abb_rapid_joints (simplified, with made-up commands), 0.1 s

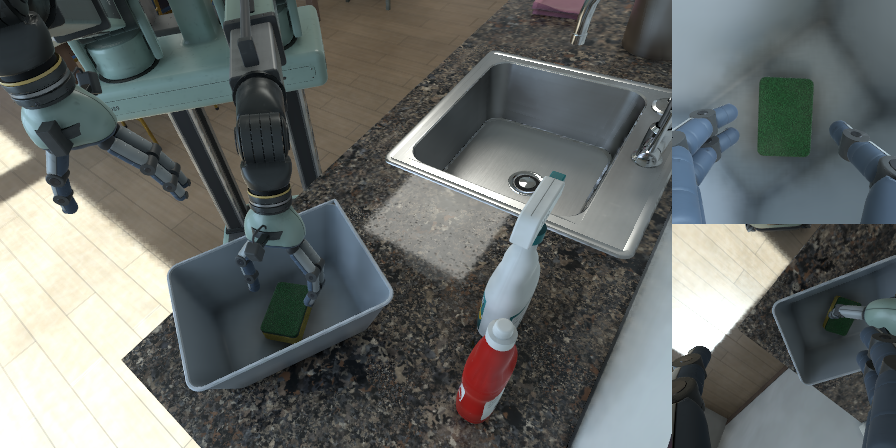R joints -17 110 242 0 -110 -73, 645 16 295, 0 0 -100, 0 100 0, 126, tips 0 -75 146, 12 74 147, -12 74 147. L joints 3 90 139 8 -72 65, 686 173 86, 32 -12 -94, -35 -94 0, 80, tips 0 49 146, 12 -48 147, -12 -48 147. Torso joints 715. Camera 1052 296 639, -66 -4 -75, 10 99 -13
T_ROB_R: MoveAbsJ [-17.3,109.9,241.5,0.1,-109.8,-72.6], v10, fine, tool0;
T_ROB_R: g_MoveTo 126.1;
T_ROB_R: Set_thumb [0.0,-74.9,145.6];
T_ROB_R: Set_index [11.5,73.6,146.8];
T_ROB_R: Set_middle [-11.5,73.6,146.7];
T_ROB_L: MoveAbsJ [3.3,90.2,138.8,8.4,-72.0,64.7], v10, fine, tool0;
T_ROB_L: g_MoveTo 80.4;
T_ROB_L: Set_thumb [0.0,49.4,145.6];
T_ROB_L: Set_index [11.5,-48.0,146.9];
T_ROB_L: Set_middle [-11.5,-48.2,146.8];
Set_torso [715.0];

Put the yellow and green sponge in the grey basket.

T_ROB_L: MoveAbsJ [4.0,96.8,128.3,8.4,-78.7,65.0], v500, fine, tool0;
T_ROB_L: g_MoveTo 80.7;
T_ROB_L: Set_thumb [0.0,50.2,145.2];
T_ROB_L: Set_index [11.5,-47.9,147.0];
T_ROB_L: Set_middle [-11.5,-48.1,146.9];
